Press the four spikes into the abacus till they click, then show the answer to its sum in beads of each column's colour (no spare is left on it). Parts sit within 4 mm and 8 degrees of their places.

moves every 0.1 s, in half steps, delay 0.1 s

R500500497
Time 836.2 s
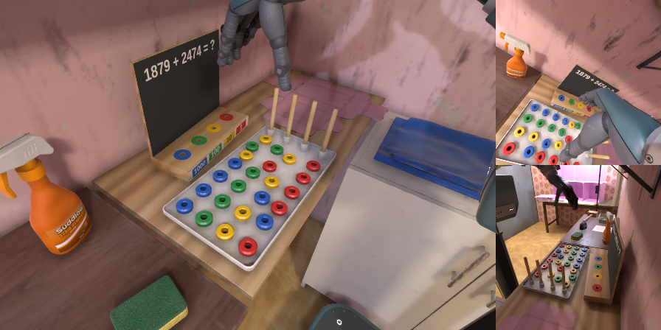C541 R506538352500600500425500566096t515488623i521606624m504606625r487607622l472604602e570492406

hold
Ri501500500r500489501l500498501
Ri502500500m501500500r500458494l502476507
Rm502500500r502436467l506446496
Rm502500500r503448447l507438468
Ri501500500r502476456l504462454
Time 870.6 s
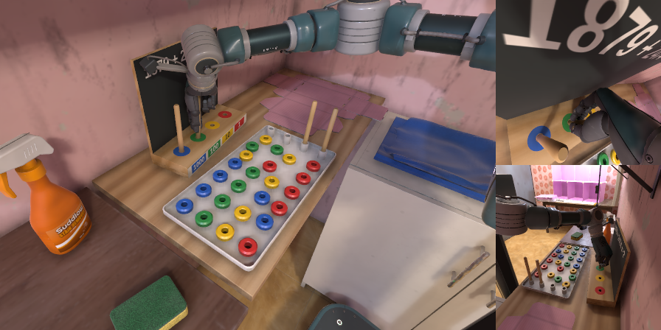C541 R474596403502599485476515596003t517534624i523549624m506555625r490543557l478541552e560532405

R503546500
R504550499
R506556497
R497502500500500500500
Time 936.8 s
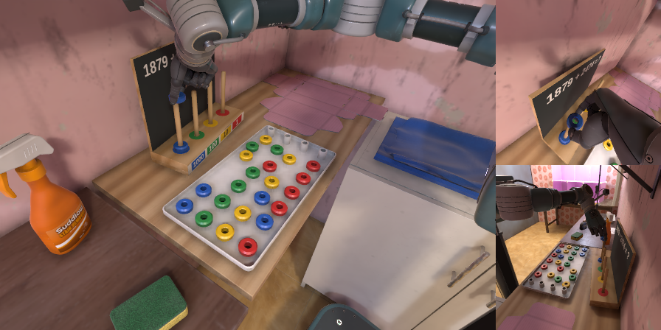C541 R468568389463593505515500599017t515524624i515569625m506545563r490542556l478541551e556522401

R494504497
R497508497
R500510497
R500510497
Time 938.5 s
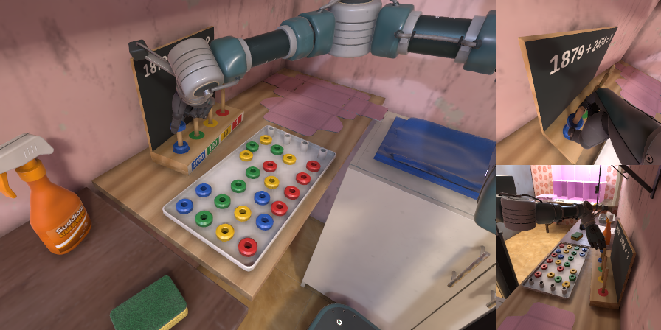C541 R467588389463593505515501599017t515524624i515569625m506545563r490542556l478541551e555533398

R501540499
R501520499
hold
hold
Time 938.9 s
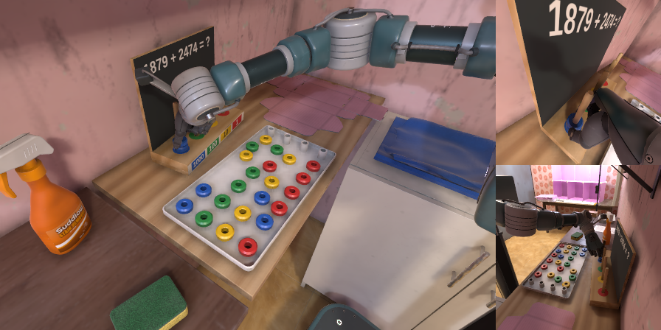C541 R467597389463593505515501599017t515524624i515569625m506545563r490542556l478541551e555537397

Rt501508498i501492498r500501500
Rt500503500i500497500
Rt500499500i500501500r500499500
Rt500499500i500501500r500499500
Rt500498500i500502500
Rt500498500i500502500
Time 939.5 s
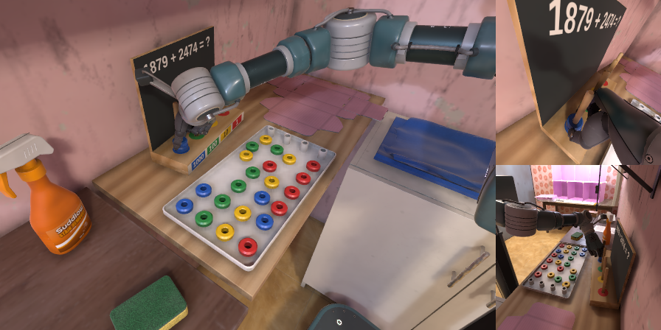C541 R467597389463593505515501599020t515523624i515570625m506545563r490542556l478541551e555537397

Rt500495500i500505500m500499502r500500501l500499501
Rm500499505r500499502l501498503
Rm500499506r500499506l500498505
Rm500500506r500499504
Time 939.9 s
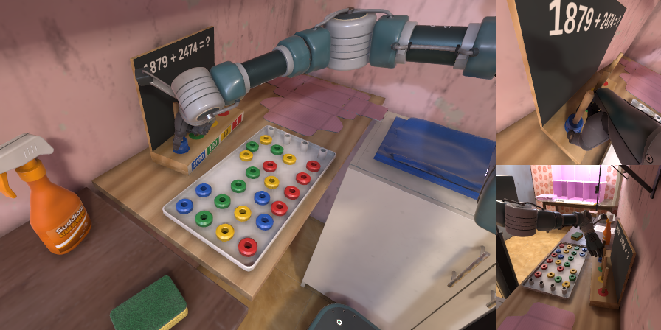C541 R467597389463593505515501599025t515519624i515574625m506544565r490541557l478540552e555537397

R506498497i500501500m500500506r500500503
R520486495m500500505r500500502l501500502
R537474490r500500502
R545476478m500500502r500500502l501500502e519496523
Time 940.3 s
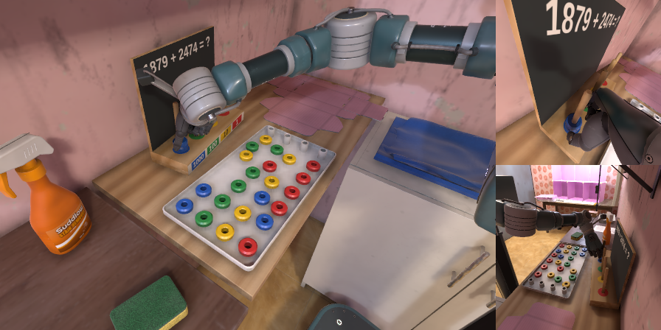C541 R468597389463593505515501599027t515517624i515576625m506544572r490541562l478539556e555537398

R543488461r500500502l500500502
R540508434r500500502
R536520412501498499500r500500502
R535530400
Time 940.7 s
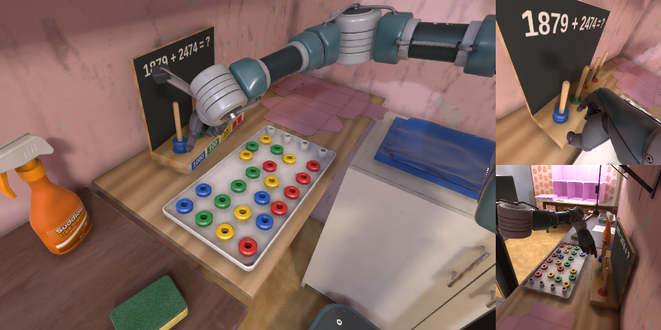C541 R477594382462593505515501599027t515517624i515576625m506544574r490540565l478539559e558537401

R532530402
R526524422
R517516444
R510508472
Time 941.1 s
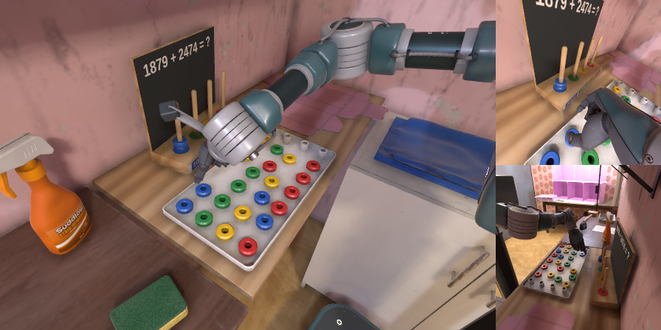C541 R484600363463593505514500599027t515517624i515576625m506544574r490540566l478539559e553541394

R503502489500498500500
R501500499
hold
hold
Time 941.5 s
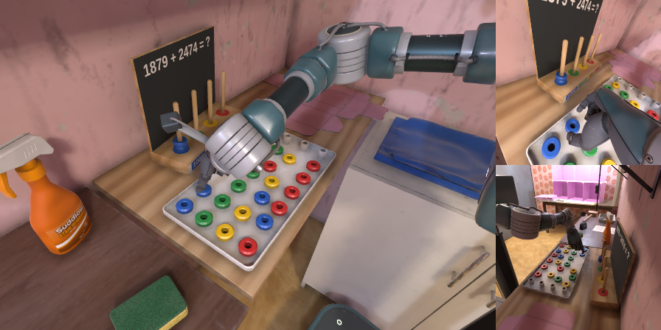C541 R485601360463593505514500599027t515517624i515576625m506544574r490540566l478539559e552542392

hold
R501516499e506528497
R501534501e512548495
R501542501e510546493
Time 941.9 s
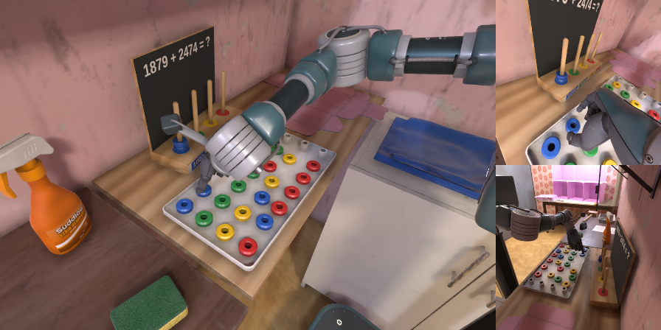C541 R485603360463593505513500599027t515517624i515576625m506544574r490540566l478539559e553544392

R500534500
R502520496
R501506499
R501500499
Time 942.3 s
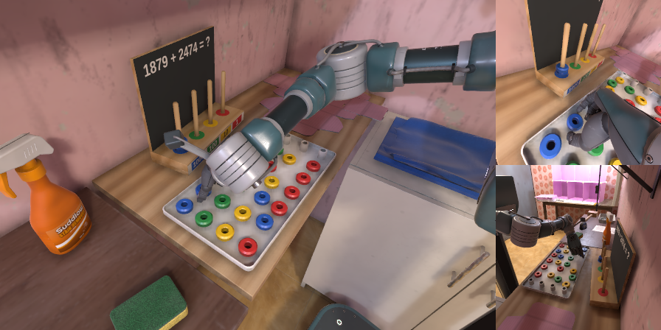C541 R485609360463593505513500599027t515517624i515576625m506544574r490540566l478539559e554551391

hold
Rt500503500i500497500
Rt500508500i500492500
Rt500502500i500496500
Rt500506499i500495499m500500499r500500499
Rt501510498i501491498m500500497r500500497l501500497
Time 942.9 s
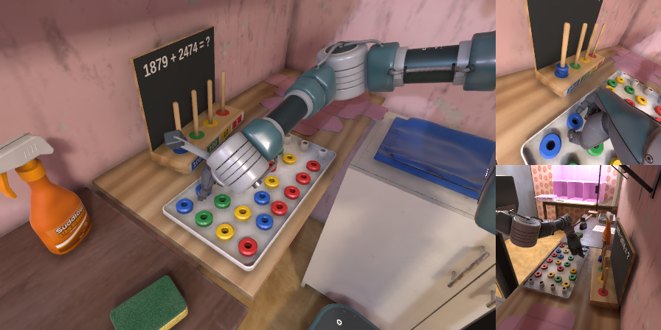C541 R485609360463593505513500599020t515522624i515571625m506544574r490540566l478539559e554551391

Rt501512498i501489498
R501496499m500500497r500500497
R501482499t501510498i501490498m500500497r500500497l501501497
R500464500i501489498m500500497
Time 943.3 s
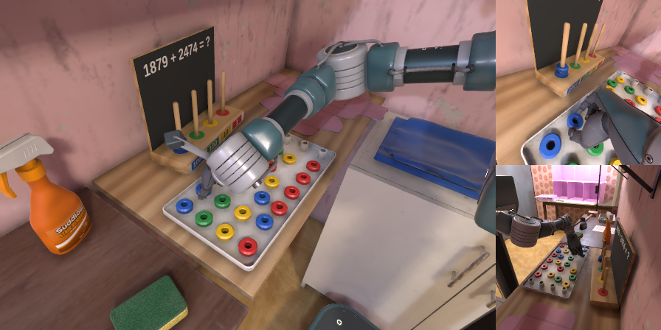C541 R485609360463593505513500599016t515525624i515569625m506544571r490540563l479539556e554551391

R498450510m500500497r500500497
R496444522m500500497r500500497l500500498
R493438542499498501500e508448533
R489432556t500511498m500500497r500501497l500500498e511418542
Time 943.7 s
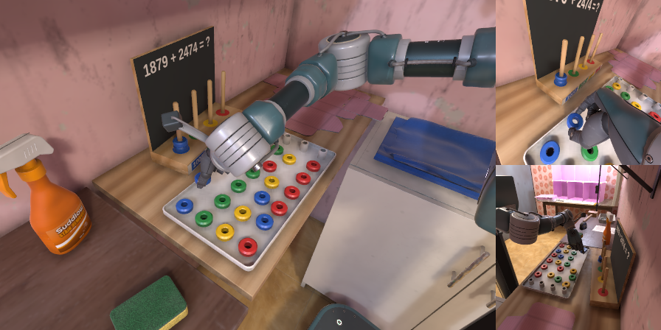C541 R484600362463593505513500599016t515525624i515568625m507544567r490540560l479540554e554546394

R486426565497498500500e517412542
R484426566e521428535
R483424564m500501498r499501499l500501499
R482428563500502500500
